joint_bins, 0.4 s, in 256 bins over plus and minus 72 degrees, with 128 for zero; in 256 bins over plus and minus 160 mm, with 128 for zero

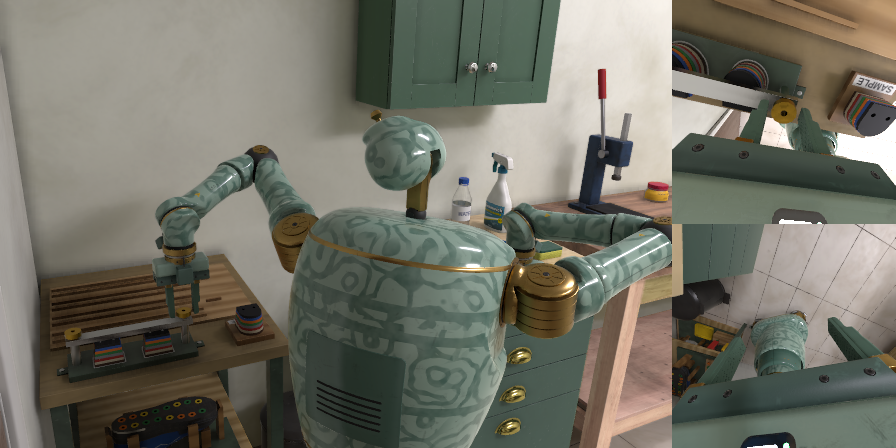R joints 115 37 -102 118 -112 98 -130, 432 -129 936, 0 0 -100, 0 -100 0, 110. L joints 127 44 71 140 -76 -91 -102, -11 479 956, -1 -1 -100, 83 -56 0, 40. Torso joints 250. Base. Camera -859 -369 1564, 83 46 -33, 49 -87 2

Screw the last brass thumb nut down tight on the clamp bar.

128 128 128 128 128 128 128 255 135 126 126 128 123 136 217 93 128 128 128 128
